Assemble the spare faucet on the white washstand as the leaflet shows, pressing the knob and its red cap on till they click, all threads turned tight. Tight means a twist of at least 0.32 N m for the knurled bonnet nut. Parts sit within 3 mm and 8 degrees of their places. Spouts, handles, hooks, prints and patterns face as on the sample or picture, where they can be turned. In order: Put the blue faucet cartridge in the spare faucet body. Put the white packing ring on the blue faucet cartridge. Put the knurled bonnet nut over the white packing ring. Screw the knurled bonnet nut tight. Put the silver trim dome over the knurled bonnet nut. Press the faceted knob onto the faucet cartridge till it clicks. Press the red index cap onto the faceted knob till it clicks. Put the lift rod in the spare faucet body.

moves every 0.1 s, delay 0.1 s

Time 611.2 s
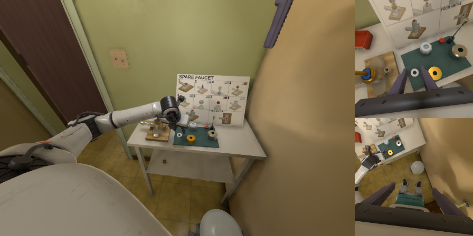C537 R545504288500600500579500439128e560473224 L502616375516588545594500467044e419569327 E538537

L500505500
L500511500
L500516500
L500517500
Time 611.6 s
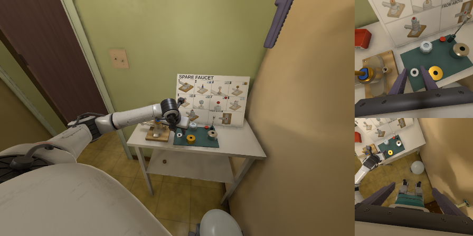C537 R545504288500600500579500439128e560473224 L502619375516588545594500467044e419569327 E538537

L500514500
L500509500
L500504500
hold
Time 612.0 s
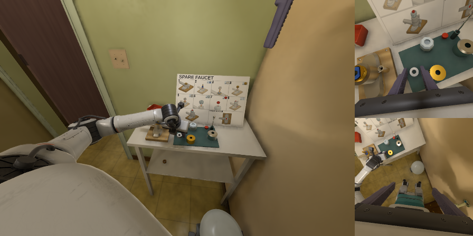C537 R545504288500600500579500439128e560473224 L502624375516588545594500467044e419571326 E538537

hold
L500500500500500500473
hold
hold
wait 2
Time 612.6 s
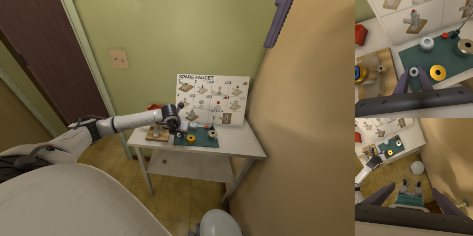C537 R545504288500600500579500439128e560473224 L502624375516588545594500467029e419571325 E538537

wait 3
L500494500
L500486500
L500473500500498500500
L499462501500497500500
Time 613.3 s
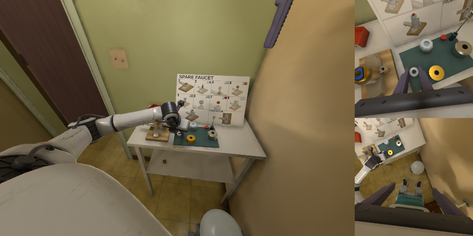C537 R545504288500600500579500439128e560473224 L502620375516588545594500467029e419571326 E538537

L497454501500497500500
L493452503500497501500
L484455507500497501500
L474461511500497500500
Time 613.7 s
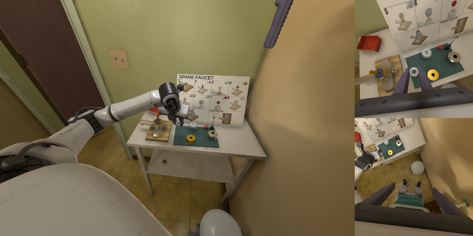C537 R545504288500600500579500439128e560473224 L500600376514588546596500471029e421565329 E538537

L464471516500496500500
L457480519499496500500
L456486519499495500500
L459489518500494500500
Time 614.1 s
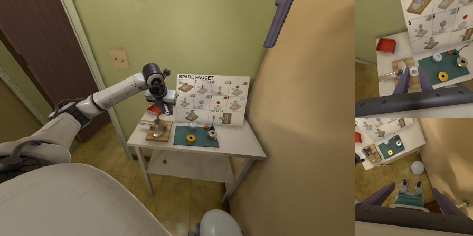C537 R545504288500600500579500439128e560473224 L483589383511588546597500477029e412557328 E538537

L467496514501495500500
L476504510501497500500
L487508506
L496510502
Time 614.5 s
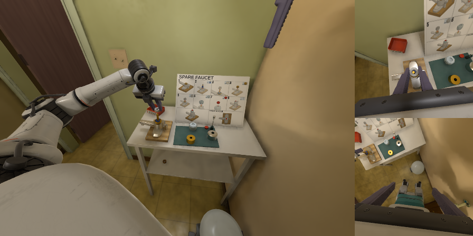C537 R545504288500600500579500439128e560473224 L470588389509588547599500483029e402551323 E538537

L500509500
L501507500
hold
hold
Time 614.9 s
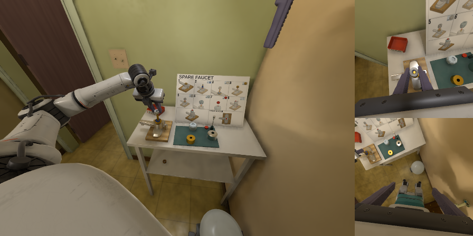C537 R545504288500600500579500439128e560473224 L470591389508588547599500483029e401551322 E538537

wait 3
L500501500
L500502500
L500503500
L500504500
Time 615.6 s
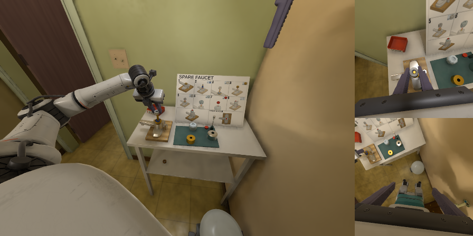C537 R545504288500600500579500439128e560473224 L470592389508588547599500483029e401551321 E538537

L500505500
L500506500
L500506500
L500506500
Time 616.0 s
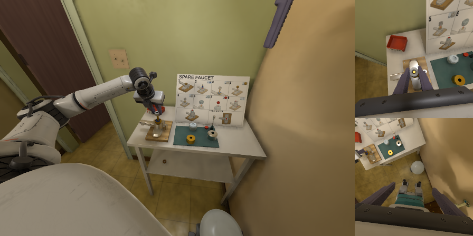C537 R545504288500600500579500439128e560473224 L470594389509588548599500483029e400551321 E538537

L500507499
L500508499
L500509499
L500509499
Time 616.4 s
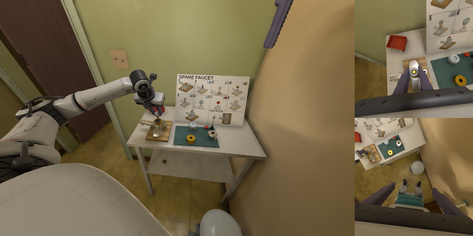C537 R545504288500600500579500439128e560473224 L470596389509587548599500483029e400551321 E538537

L500509499
L500509499
L500509499
L500509499
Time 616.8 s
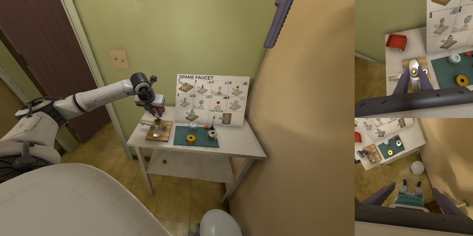C537 R545504288500600500579500439128e560473224 L470598389509587548599500483029e400552321 E538537

L500509500
L500509500
L500509499
L500509499
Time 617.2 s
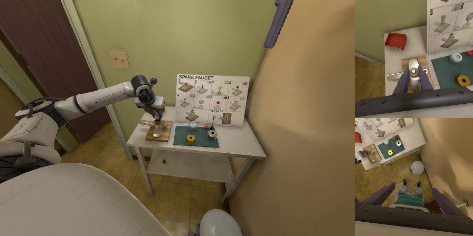C537 R545504288500600500579500439128e560473224 L470601389509587548599500483029e399552320 E538537

L500509499
L500509499
L500509499
L500509499
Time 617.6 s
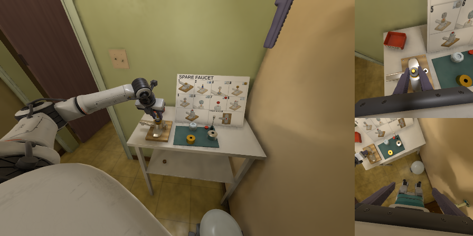C537 R545504288500600500579500439128e560473224 L470603389509587548599500483029e399552320 E538537

L500509499
L500509499
L500509499
L500511499
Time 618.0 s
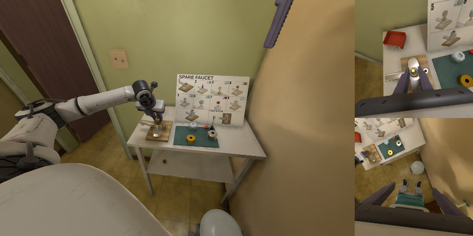C537 R545504288500600500579500439128e560473224 L470605389509587548599500483029e399553320 E538537

L500514499
L500516499
L500518499
L500502501499500500500
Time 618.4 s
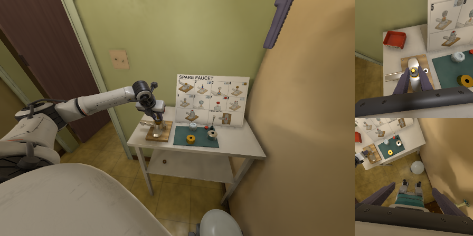C536 R545504288500600500579500439128e560473225 L470605390509587549599500483029e399553321 E538537

hold
L500502501499500500500
hold
hold
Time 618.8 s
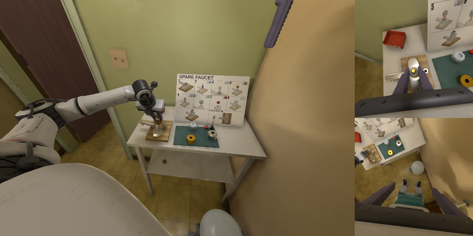C537 R545504288500600500579500439128e560473224 L470604389509587548599500483029e399553320 E538537

hold
L500501500
hold
hold
hold
L500500500
hold
hold
hold
L500500500500500500516
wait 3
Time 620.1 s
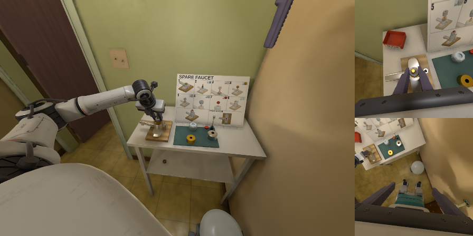C537 R545504288500600500579500439128e560473224 L470605389509587548599500483029e399553320 E538537

hold
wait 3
L500494499499500500500
L500487499
L503476498497497500500
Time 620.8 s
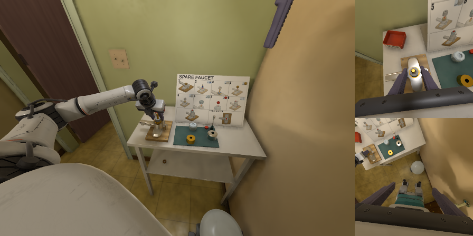C537 R545504288500600500579500439128e560473224 L470604389508588547599500483045e399553320 E538537

L507470495494493500517
L519477489491490500500
L531490484489488501500
L538502481489487501500e552511523
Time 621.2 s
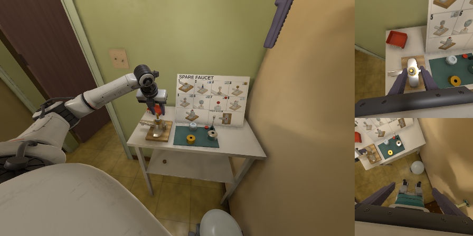C537 R545504288500600500579500439128e560473224 L474593386505591540600498492049e408556326 E538537

L540509479489486501500e546500519
L540513478488486500500e538492515
L541514479488486498500e535490512
L541513479488486497500e533487510
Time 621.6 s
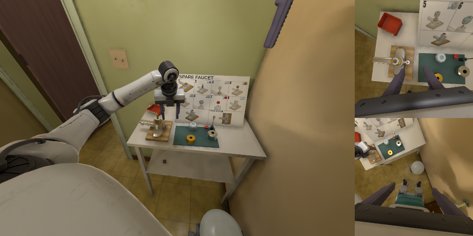C537 R545504288500600500579500439128e560473224 L491596377497597524599500513062e428557334 E538537

L541513479489487497500e531486508
L539516480489487496500e529493505
L536520482489487496500
L527525487493492497500
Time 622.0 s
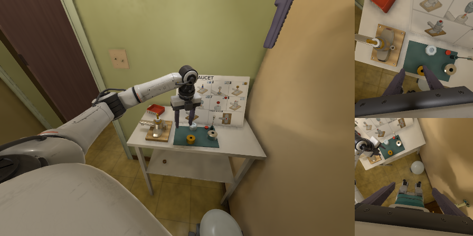C537 R545504288500600500579500439128e560473224 L509602369498600506594500533062e442552338 E538537

L517527492498497499500
L508521496
L503514499
L500509500
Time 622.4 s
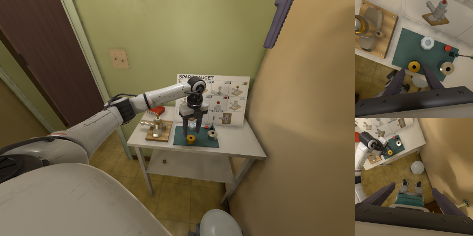C537 R545504288500600500579500439128e560473224 L517612364500600500591501540062e448557337 E538537

L500508500
hold
hold
hold
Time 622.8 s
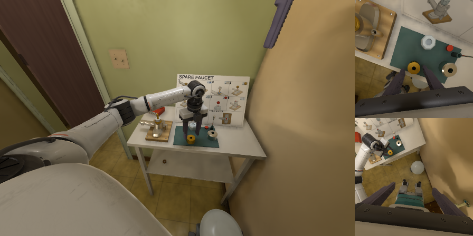C537 R545504288500600500579500439128e560473224 L517616364500600500592500540062e448558337 E538537

L500505501
L500512501
L500518500
L500520501
